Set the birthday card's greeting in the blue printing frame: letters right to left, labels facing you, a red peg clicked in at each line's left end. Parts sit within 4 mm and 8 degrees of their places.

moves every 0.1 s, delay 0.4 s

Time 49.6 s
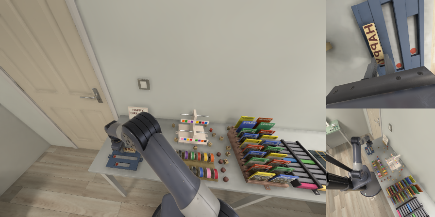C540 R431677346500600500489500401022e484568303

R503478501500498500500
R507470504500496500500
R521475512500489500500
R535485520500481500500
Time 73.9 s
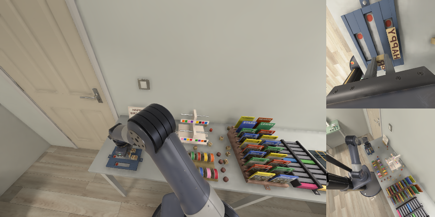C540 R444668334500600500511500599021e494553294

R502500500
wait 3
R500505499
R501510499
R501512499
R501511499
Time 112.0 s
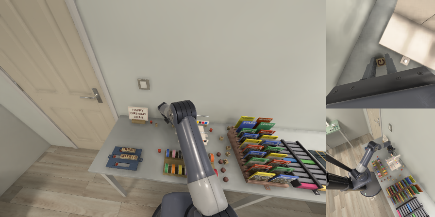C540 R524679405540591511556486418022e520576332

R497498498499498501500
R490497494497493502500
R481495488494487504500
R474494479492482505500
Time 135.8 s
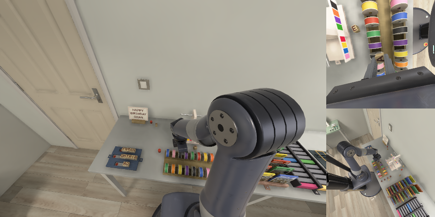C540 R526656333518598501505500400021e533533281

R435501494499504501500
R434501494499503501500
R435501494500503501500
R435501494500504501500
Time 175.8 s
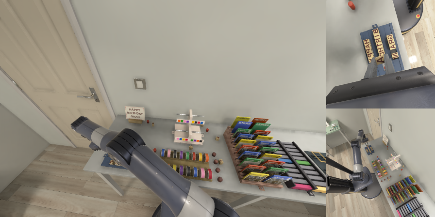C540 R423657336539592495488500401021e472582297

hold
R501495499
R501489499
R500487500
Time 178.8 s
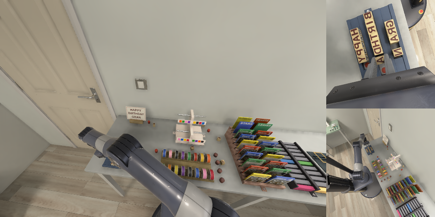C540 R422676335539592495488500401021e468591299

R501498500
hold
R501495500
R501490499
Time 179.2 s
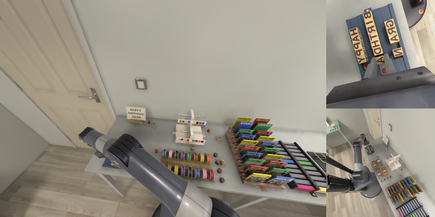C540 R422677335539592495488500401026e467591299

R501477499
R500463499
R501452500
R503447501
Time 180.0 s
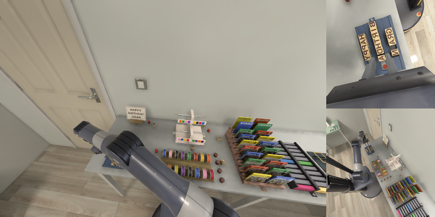C540 R422662335539592495488500401029e470584297

R555457521497480508500
R557467521497479507500
R557480521497478507500
R557491522498478507500
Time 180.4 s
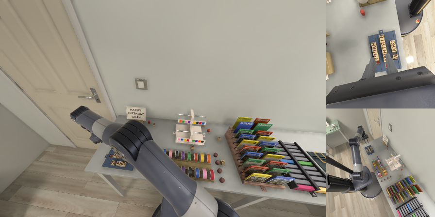C540 R431639339535594497499497400029e480567296

R557498522498478507500
R556500521499478506500
R556500521500478506500
R556499521501478506500
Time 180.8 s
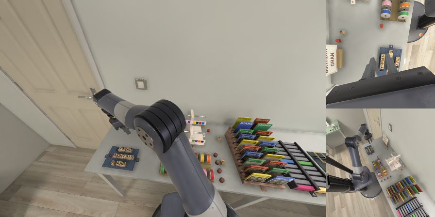C540 R455625348524597502530494405029e502547292

R556499521501478506500
R557499521502477505500
R557499522503477505500
R556499521503478505500
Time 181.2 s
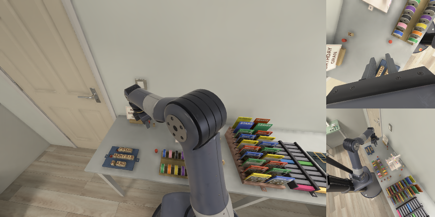C540 R479624358513599506560497420029e518539289

R556499521504478505500
R556500521505478504500
R556500521505478504500
R557499522505477504500
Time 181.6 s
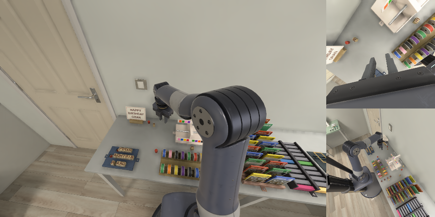C540 R503624368501599512583506444029e530535287

R557499522507478503500
R556499521508478503500
R555499521508478503500
R556499521508478502500
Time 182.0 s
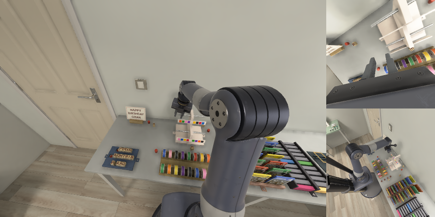C540 R527624378489598516595515474029e539536290

R556499521509479502500
R556499522510479502500
R555502521510480502500
R552507520510481502500
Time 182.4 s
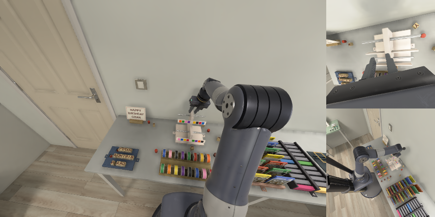C540 R552624388477595521597521508029e550539297

R542521516509485501500
R529535511507489500500
R515545505504494500500
R505549501
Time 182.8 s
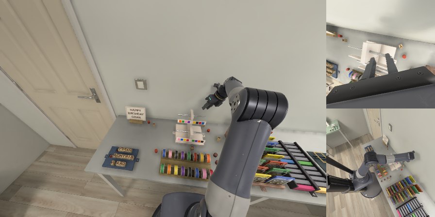C540 R576624397467591525589521541029e564548307

R500551499
R500551498
R500547499
R500541499
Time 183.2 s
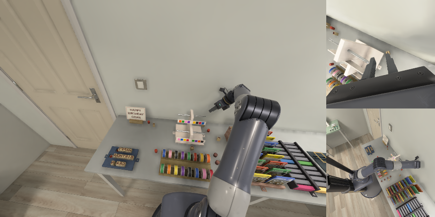C540 R589638403461588527580518558029e574560315

R499527499
R499514499
R499505499
R500501499
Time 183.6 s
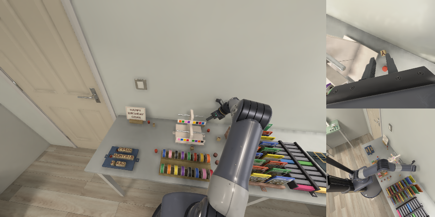C540 R590660403461588527580518558029e578568321

hold
hold
hold
hold
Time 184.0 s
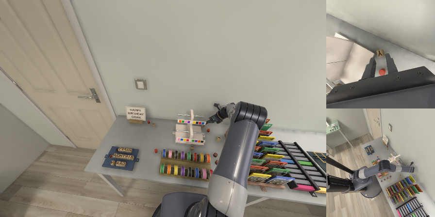C540 R589669403461588528580518557029e579572323

R499499499
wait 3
R496507501
R492515504500499500500
R490519505
R491518505
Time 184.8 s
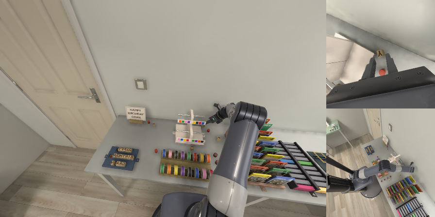C540 R589669403461588528580517557029e578572323

R493513504
R496508502
R499503500
hold
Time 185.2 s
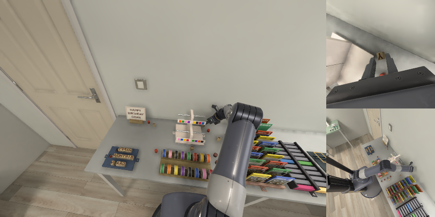C540 R587674404461588527579518558029e578575326

hold
hold
R500499500500500500471
hold
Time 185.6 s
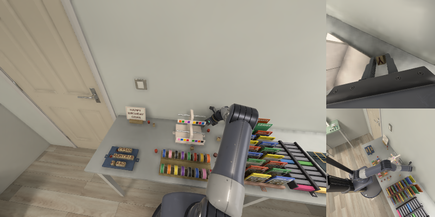C540 R585678406461588527579518558029e577578327

hold
hold
hold
hold
R500498498
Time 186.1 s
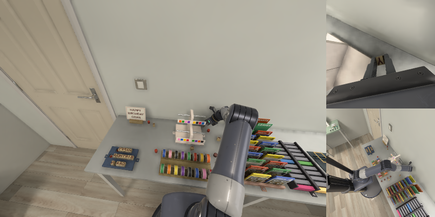C540 R585678406461588527579518558018e578578328

R501496497
R504490496499501499500
R508482493497502498500
R511473490496502497500
R514468487496500495500
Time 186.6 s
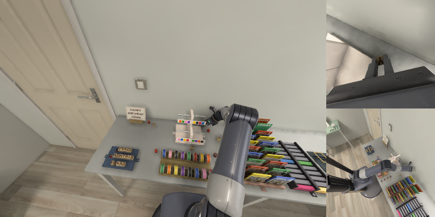C540 R585678405461588527579518558017e577578327

R515465487497499494500
R516463486498498494500
R517461485498496493500
R517458484499494491500
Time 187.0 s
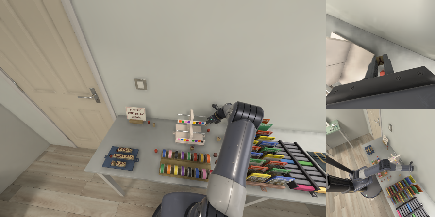C540 R589670402465590524581517556017e577573325

R517457484499493490500
R516457484500491490500
R515457484500489490500
R513458483499488490500
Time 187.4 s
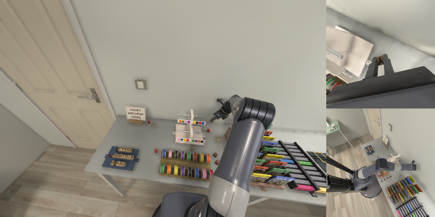C540 R596653397473594520580510559017e576564318

R510458482499486489500
R506460481498484488500
R496465480497481488500
R483474480495479489500
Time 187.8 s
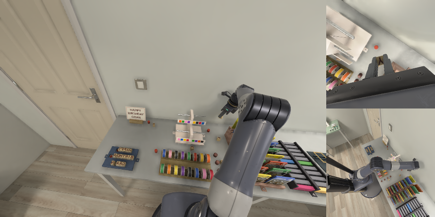C540 R603635390485597517572499570017e573554310

R469486481494479491500
R456499483493480493500
R449509485493483496500
R447514486493485498500
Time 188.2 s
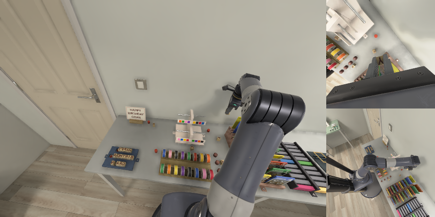C540 R603619382498599512550490586017e567546302

R447516487494486500500
R445517487495487501500
R445517486495487501500
R445515485495487501500
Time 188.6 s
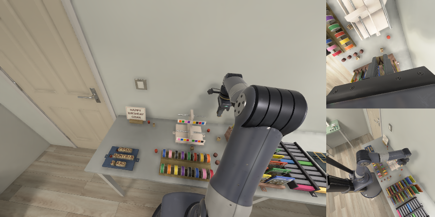C540 R584620375506600503524496597017e556540296

R444514484496487502500
R444514484496487503500
R444514483496487503500
R445513484496487504500
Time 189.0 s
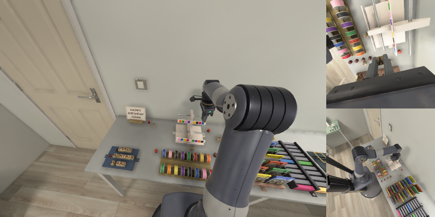C540 R561627369506600496503504600017e548538294

R445512484497487504500
R444513484497486504500
R445513484496486504500
R446513485496485505500
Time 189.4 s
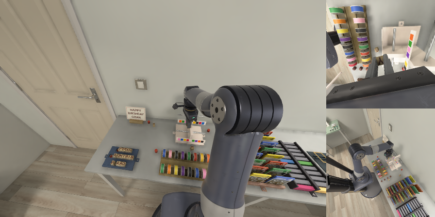C540 R536634362505599491484510598017e540537292

R446513487496484505500
R446513488496484505500
R447514489496484506500
R446514489496484506500
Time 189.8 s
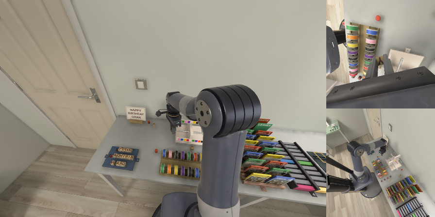C540 R512639355502599486463514592017e532538293

R448514491496483506500
R448515491496482506500
R448514492495483507500
R448513492495483507500
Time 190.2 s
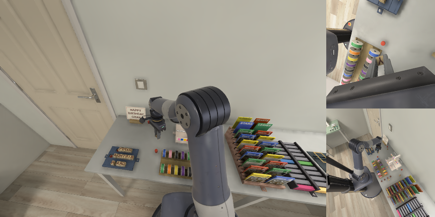C540 R488646350499598480440516579017e522542297

R448513493496483507500
R447513493496483507500
R460509494497487505500
R481504496
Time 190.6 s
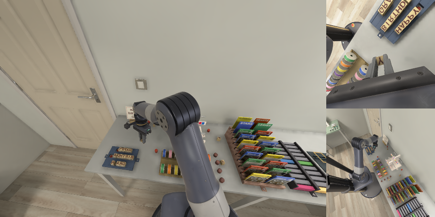C540 R465652346497596472421514559017e510549303

hold
R502499500500500501500
R501499500
hold
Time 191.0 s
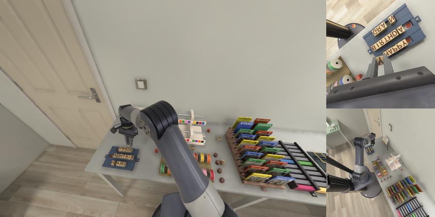C540 R446657343497594467409511539017e497560307

R489502498499497501500
R467508495497490504500
R451513491496486506500
R447515489496486506500
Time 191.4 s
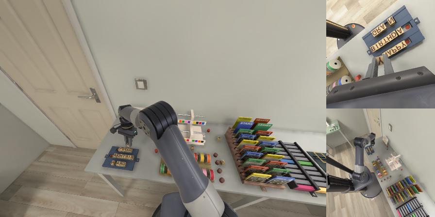C540 R445657343496594466409510539017e497560307

R453515488496488506500
R461517487495490506500
R473514489496494505500
R486509493
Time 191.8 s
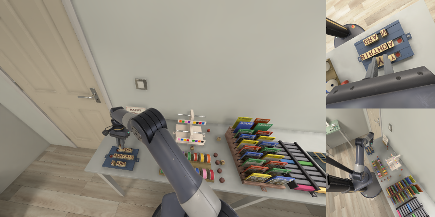C540 R430661341496592462403506525017e489569309

R495503496499500501500
R499501498
hold
hold
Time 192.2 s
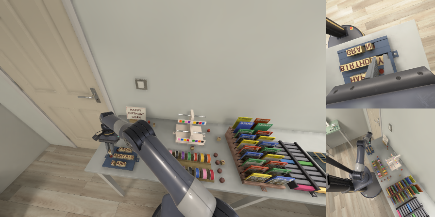C540 R415668336495589456401501512017e479585310

hold
hold
hold
R502499500
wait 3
R501505498
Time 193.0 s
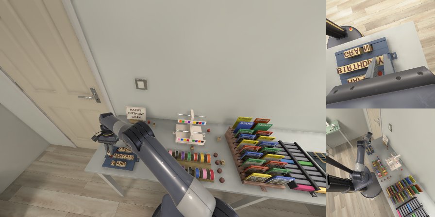C540 R414669335495589455401500512017e478587310

R501511497
R501513498
R500512499
R500510500
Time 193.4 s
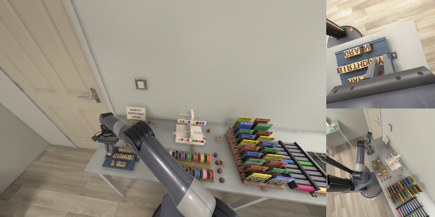C540 R414669336495589455401500512017e478586311

R501509499
R501506499
R501505499
hold
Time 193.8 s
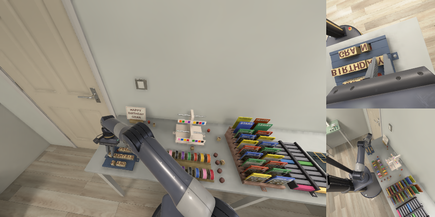C540 R414674335495589455401500512017e477589311

hold
R501501499500500500510
R501501499500500500508
R501500499
R501498499
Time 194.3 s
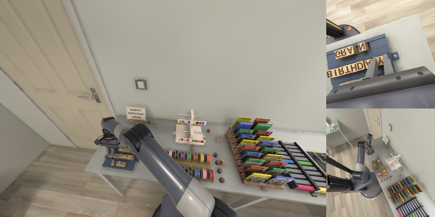C540 R414677335494589455401500512017e477591311

R501495499
R501490500
R503481503501503499500
R507475509502507497500
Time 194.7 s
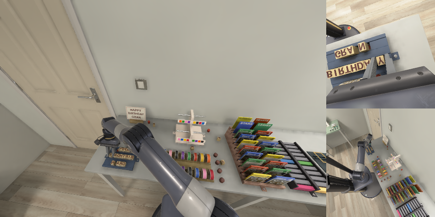C540 R414677335494589455401500512025e477590311

R517481521504516494500
R527492533506525491500
R534498543507532490500
R537500548508537490500
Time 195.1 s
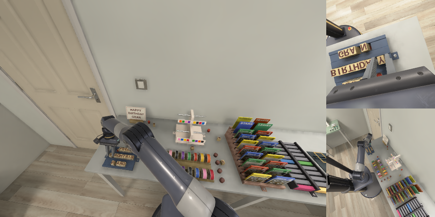C540 R415673336494589455401501514025e478588311

R538500549508539491500
R539499549508539493500
R539500550508539495500
R538499549507539496500
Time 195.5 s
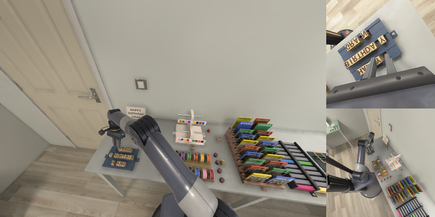C540 R424668349491593465412509547025e485581314

R538500549506540498500
R538499549506540500500
R538499549505540502500
R537499549505540504500
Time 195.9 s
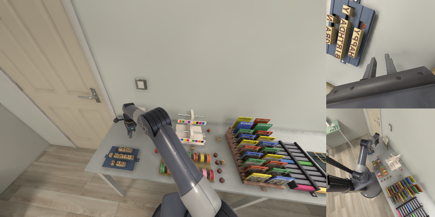C540 R441668371486598483454509589025e495576319

R535499546505537505500
R531498539504532505500
R522498527502522504500
R511499514501511502500
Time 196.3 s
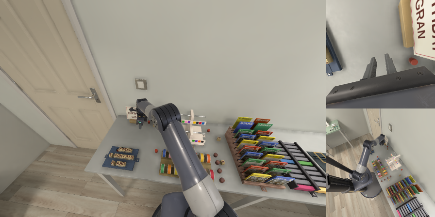C540 R457669393481598500513502599025e505575325

R504499505501504501500
hold
hold
hold
